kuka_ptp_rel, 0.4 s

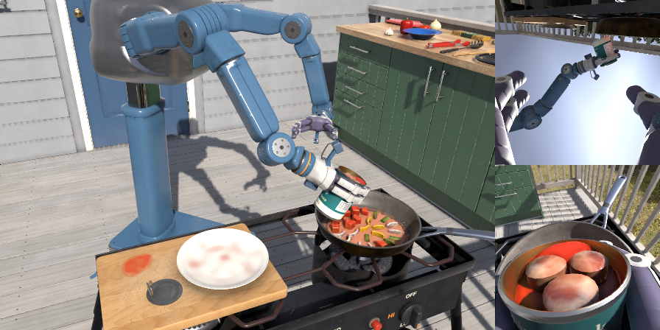R joints 110 27 71 103 -37 -56, 770 -347 890, 81 35 -47, 42 -90 5, 22, tips 0 -32 143, 12 7 143, -12 7 143. L joints 93 2 75 95 -89 107, 564 4 861, 11 -99 2, 99 11 0, 112, tips 0 65 145, 12 -64 147, -12 -64 146. Torso joints 713. Camera 847 -1213 1394, -35 82 -46, 92 39 0

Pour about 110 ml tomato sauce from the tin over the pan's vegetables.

R: PTP_REL {A1 1.60, A2 -1.16, A3 -0.99, A4 -11.77, A5 6.74, A6 11.36}
R: GRIP(6.3)
L: GRIP(112.1)
